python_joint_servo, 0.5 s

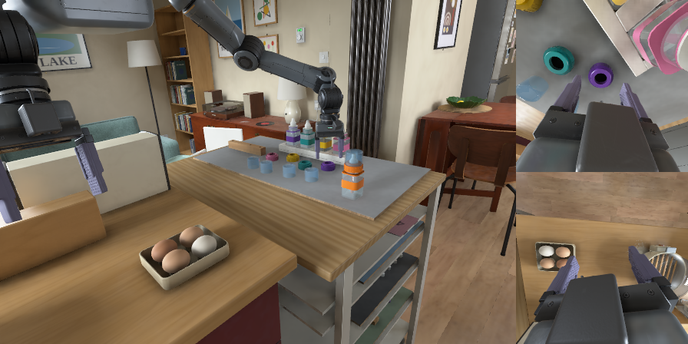R joints -12 -8 20 130 -12 -97 -10, 385 -342 279, 33 -9 -94, -2 -100 9, 94. L joints 22 38 -7 44 -63 -46 163, 441 533 66, 0 0 -100, 90 44 0, 73. Torso joints 715. Base. Camera 805 -491 436, -52 77 -37, 84 53 -7
right.servo_j([-0.201, -0.145, 0.351, 2.273, -0.215, -1.689, -0.175])
right.gripper.move(0.094)
left.servo_j([0.385, 0.666, -0.121, 0.770, -1.102, -0.810, 2.838])
left.gripper.move(0.073)
torso.move(0.715)
base.move(0.000, 0.000, 0.000)

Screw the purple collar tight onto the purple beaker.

right.servo_j([-0.200, -0.145, 0.350, 2.274, -0.215, -1.691, -0.174])
left.servo_j([0.406, 0.617, -0.111, 0.648, -0.967, -0.799, 2.678])
